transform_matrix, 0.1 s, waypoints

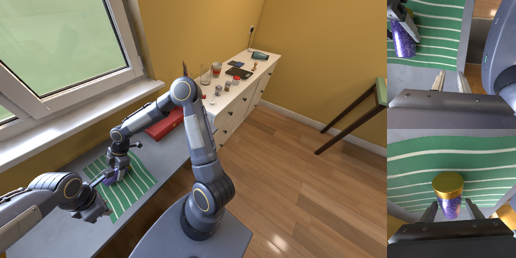R 465 -1 40, 0 53 -85, -100 0 0, 68. L 322 79 101, 0 0 -100, -100 0 0, 30. Base. Camera 25 -59 637, 44 -49 -75, -75 -66 0
right matrix: -0.001 -1.000 -0.004 0.465 -0.848 -0.002 0.529 -0.001 -0.529 0.004 -0.848 0.040; gripper: 0.068
left matrix: 0.002 -1.000 -0.001 0.322 -1.000 -0.002 -0.001 0.079 0.001 0.001 -1.000 0.101; gripper: 0.030
base: 0.000 0.000 0.000

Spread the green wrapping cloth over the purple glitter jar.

right matrix: 0.000 -1.000 -0.002 0.420 -0.952 0.000 0.306 -0.029 -0.306 0.002 -0.952 0.082; gripper: 0.030
left matrix: 0.007 -1.000 -0.001 0.322 -1.000 -0.007 -0.002 0.079 0.002 0.001 -1.000 0.101
